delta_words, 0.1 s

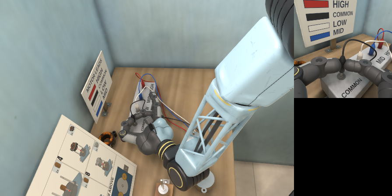R -136 652 508, -58 16 80, 81 0 59, 4, tips 0 -16 156, 30 95 176, 0 11 159, -30 94 176. Camera 725, -10 74 67, 99 13 0

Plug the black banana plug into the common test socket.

R down 3 tipaway 0 close 4t500518489i500500500m500471480r500500500
